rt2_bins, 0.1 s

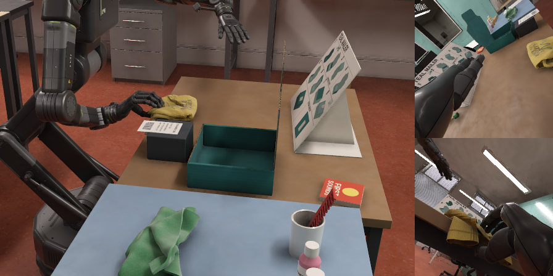R 274 -94 772, 97 0 -26, 26 -1 97, 31, tips 15 23 124, 21 69 126, 4 69 125, -13 70 121, -28 72 109. L 474 162 920, 14 -31 -94, -37 86 -34, 30, tips 56 -104 74, 27 -143 97, 5 -154 101, -17 -145 97, -40 -123 85. Base. Camera 685 -1744 1468, -13 89 -43, 99 16 3

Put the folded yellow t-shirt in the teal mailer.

0 128 128 129 128 128 128 219 128 130 128 128 128 128 128 128 128 128 128 128 128 128 128 128 128 128 128 128 128 178 128 128 128 128 128 128 128 128 128 128 128 128 128 128 128 128 128 128
